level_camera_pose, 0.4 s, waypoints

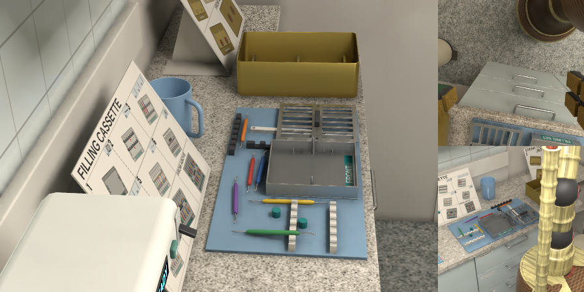R 532 633 1474, 0 100 0, 12 0 -99, 131. Camera 884, -2 52 85, 100 4 0
R633658618500600500512500401131

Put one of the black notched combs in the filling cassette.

R612665616500600500508500400078
